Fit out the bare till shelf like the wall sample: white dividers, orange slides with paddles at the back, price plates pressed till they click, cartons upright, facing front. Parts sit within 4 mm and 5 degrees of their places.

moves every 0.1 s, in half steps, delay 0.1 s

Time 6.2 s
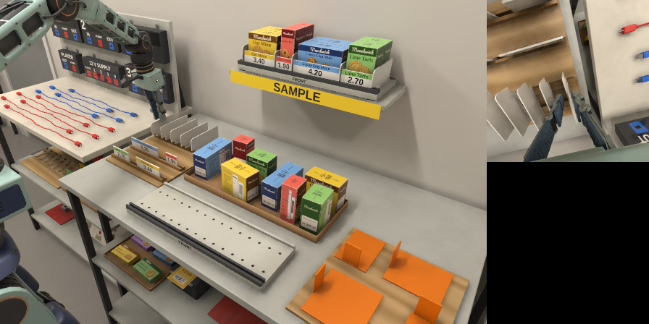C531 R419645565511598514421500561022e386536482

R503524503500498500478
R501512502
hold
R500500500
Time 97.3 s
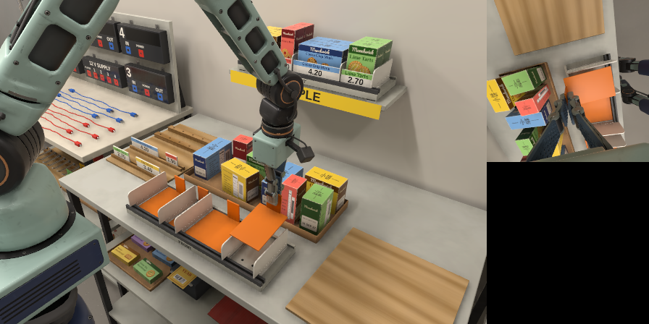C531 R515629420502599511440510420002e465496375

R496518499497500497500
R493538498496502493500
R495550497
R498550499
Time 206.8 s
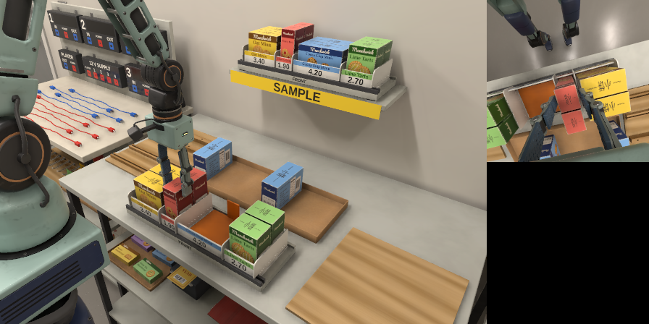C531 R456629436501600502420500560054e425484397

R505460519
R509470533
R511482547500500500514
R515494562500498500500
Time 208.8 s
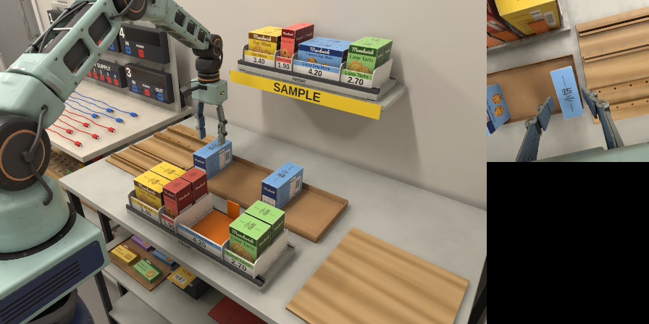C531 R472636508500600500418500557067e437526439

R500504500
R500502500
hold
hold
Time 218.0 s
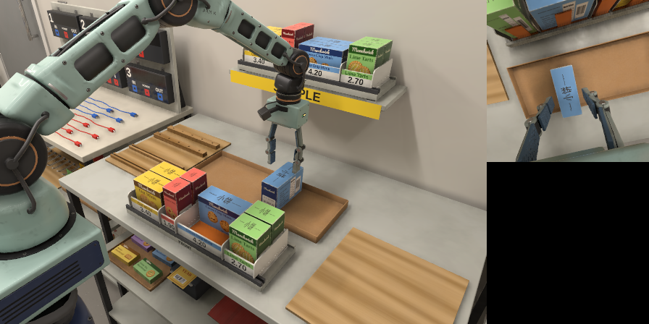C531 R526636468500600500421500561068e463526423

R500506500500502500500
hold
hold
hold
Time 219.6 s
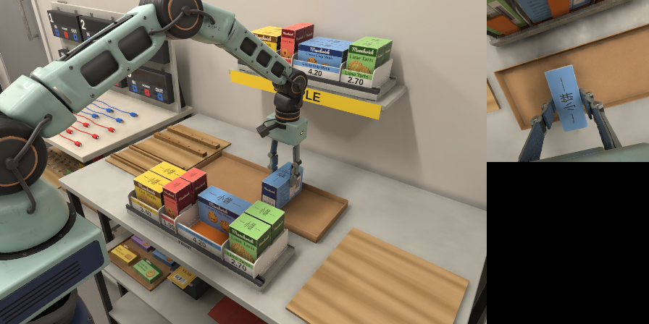C531 R526645468500600500422500563053e465530424

R500428500498482499500
R497420497498470499500
R492424494499468498500e477452486
R488436487499470496500
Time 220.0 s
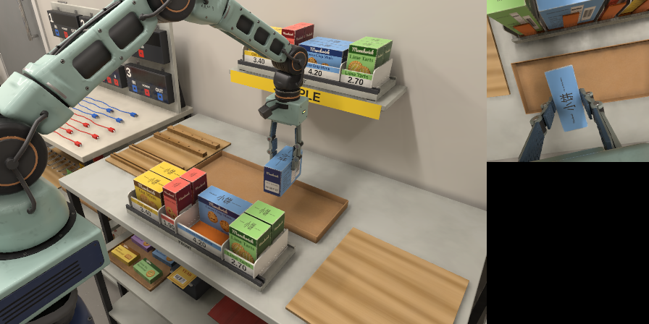C531 R525629467502600500412502548053e461520421

R480448481497470497500
R473454472498470499500
R465462464498470499500
R457470458499468498500
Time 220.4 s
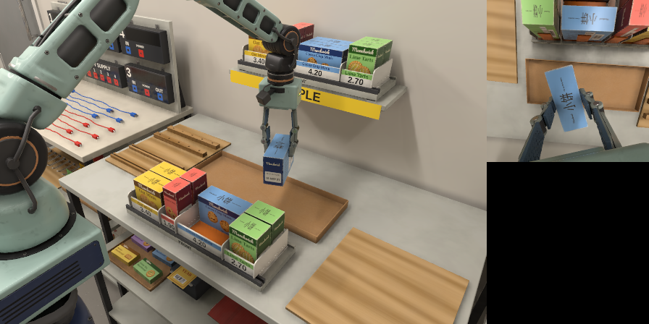C531 R520619461505600499404505526053e455508415

R441474446499460496500
R431476432499454496500
R420474423499448496500
R417474419498444494500
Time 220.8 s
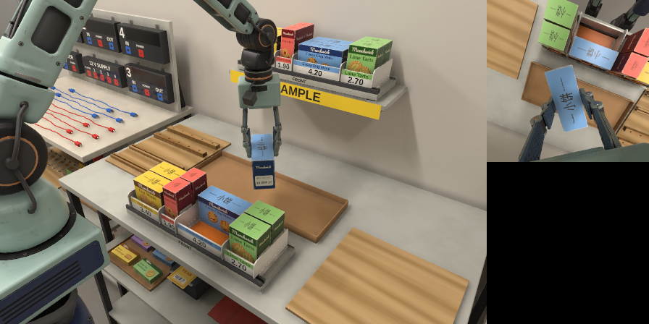C531 R505613447509600501401509492053e444492402

R415474418501442496500
R414474416501442496500
R419476419501444496500
R426480427499450498500
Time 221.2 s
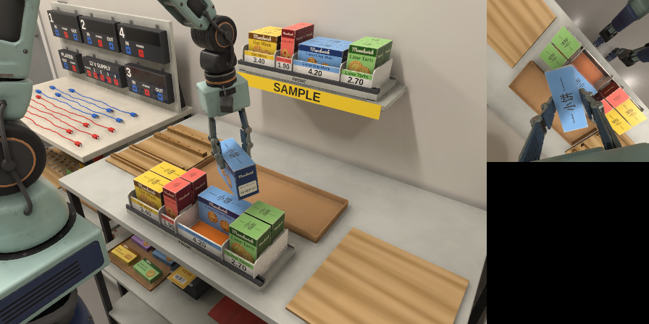C531 R487608429512599507414514451053e429480382

R441490444500460500500
R455502457500470500500
R469520469500476500500
R477534477500476500500
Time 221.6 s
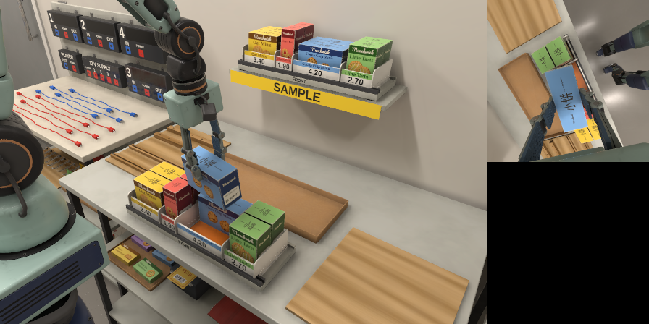C531 R476610418511599512431516429053e420477373

R483542484500478500500
R491542490500482500500
R497532497500488500500
R500520500500494500500
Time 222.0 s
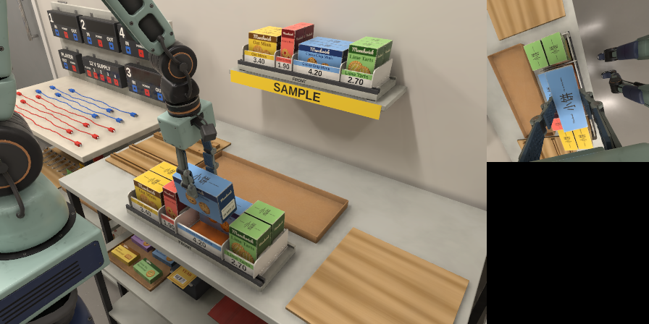C531 R474617416510599513440516422053e425478376

R500510500
R498504501
hold
R500500500
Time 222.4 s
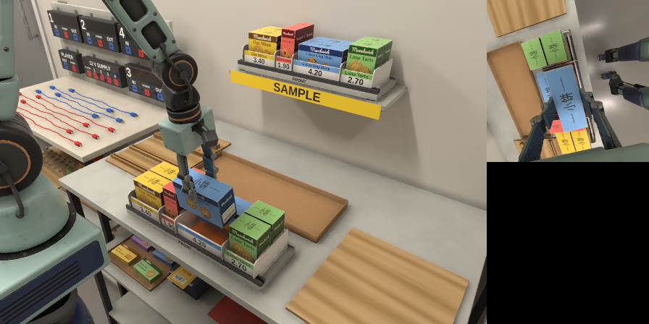C531 R474619416510599513441517421053e426479376

R500500500502500499500
hold
hold
R502522499
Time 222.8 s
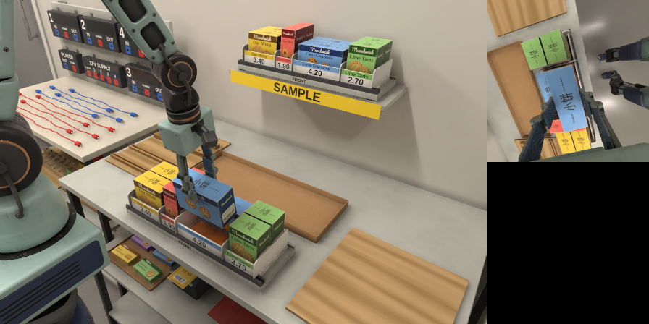C531 R474619416510598514441517421053e426478376

R502544499501500498500
R502560499
R500562500
R499560502
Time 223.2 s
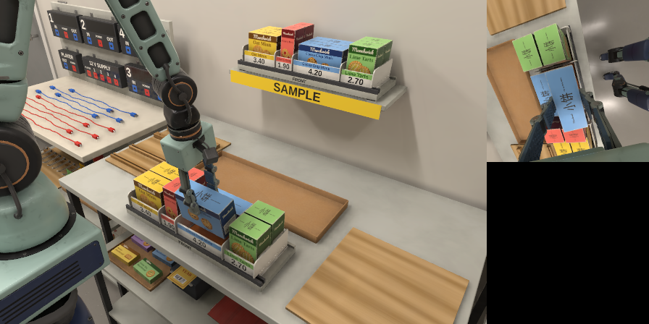C531 R475631416511598514441518421053e437483383

R501552502
R501538502
R502524501
R502514501
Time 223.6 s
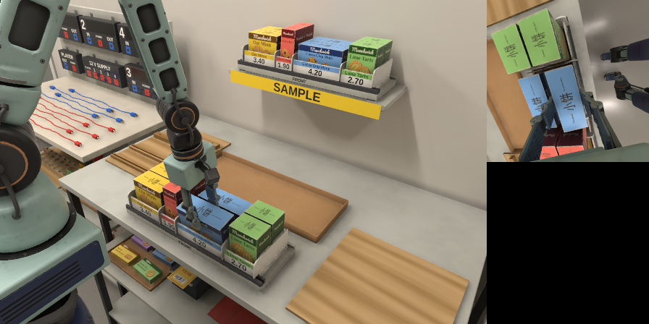C531 R475640417512598514441518421053e447488388

R501508502
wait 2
R499500498
hold
R500500500500500500506
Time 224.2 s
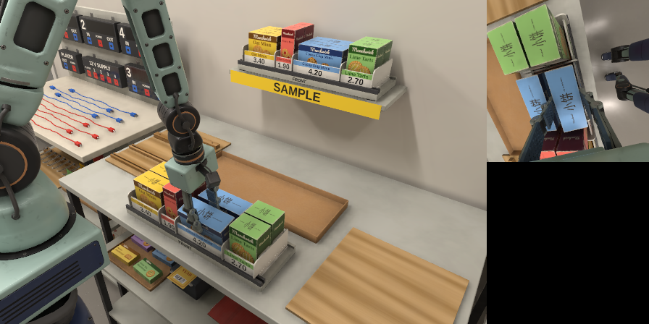C531 R475641417512598514441518421053e448489388

hold
hold
hold
R498498499
R497484497
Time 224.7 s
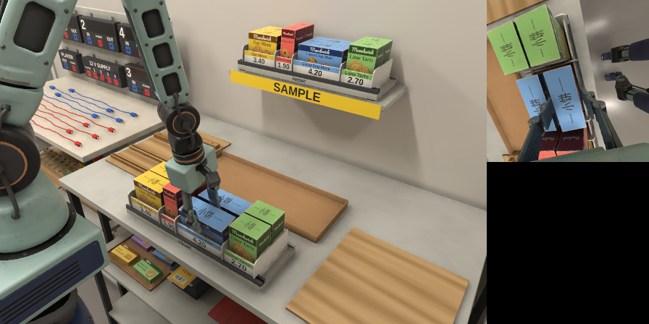C531 R475641417512598514441518421060e448489388

R497472497
R500478500
R503492503
R506500507
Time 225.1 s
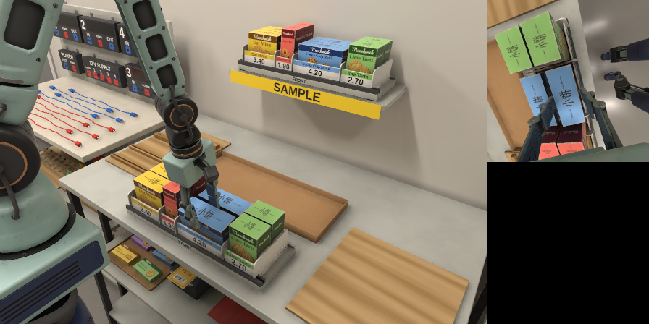C531 R475637417512598514441519421060e444486386

R506496507
R504476505
R501452502
R500438500
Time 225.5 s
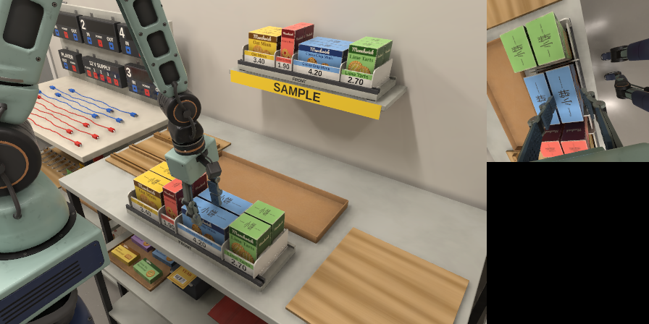C531 R476634418511598514441518421060e439484384

R499438498
R499450496
R494464493500500500540
R490470486
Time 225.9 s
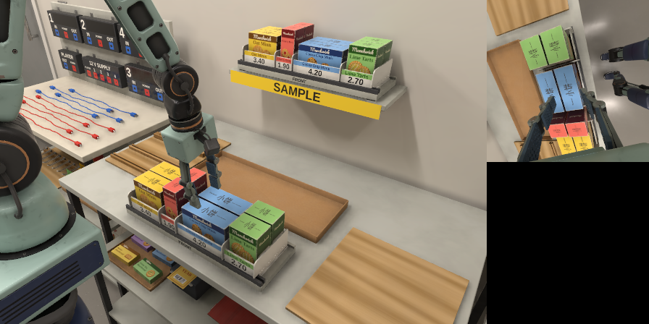C531 R475621417512598515441519421060e428479377

R483470478
R477470471
R477472469
R479478470
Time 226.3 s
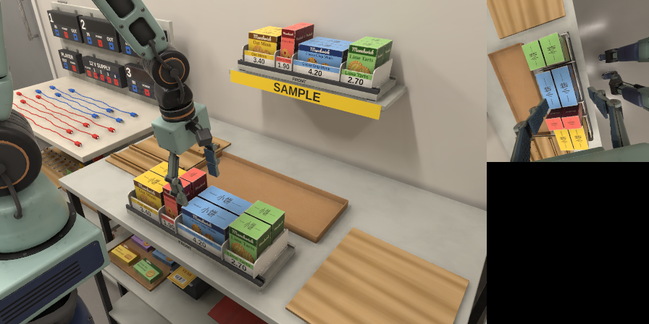C531 R471614411512598515441519421100e418476370

R485484477498500501500
R490492488
hold
hold
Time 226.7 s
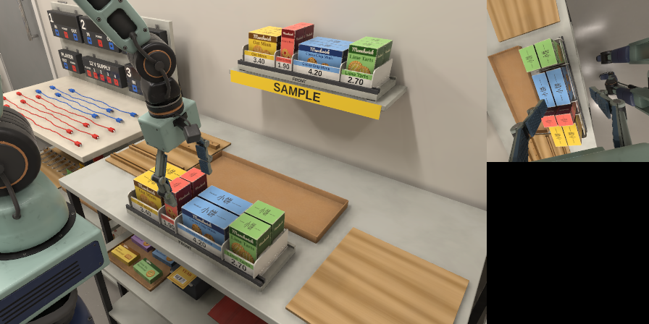C531 R468612408512598514441519421100e413476367

hold
hold
hold
hold
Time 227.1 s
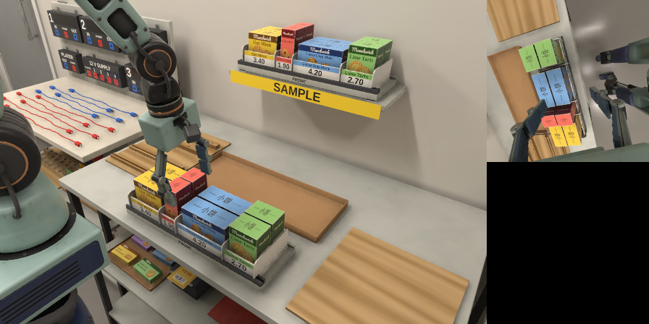C531 R468612408512598514441518421100e413476367

hold
hold
hold
hold
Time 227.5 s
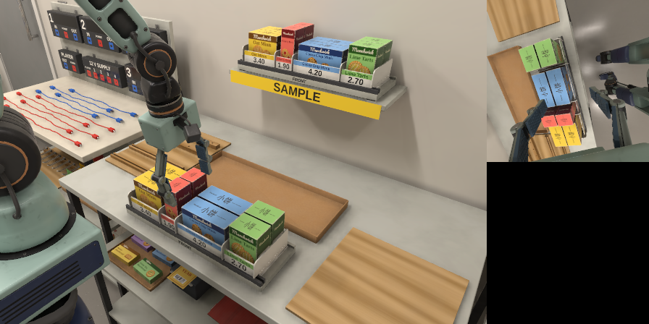C531 R468612408512598514441518421100e413476367

hold
hold
hold
hold
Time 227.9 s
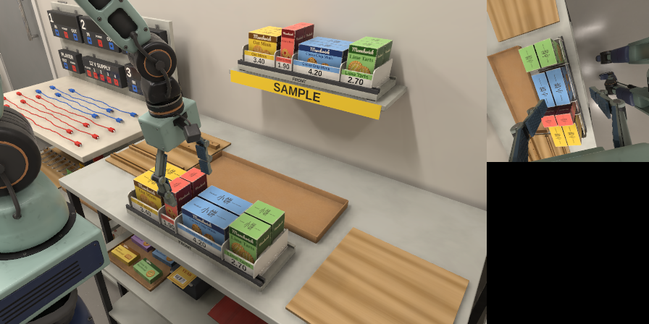C531 R468612408512598514441518421100e413476367

done
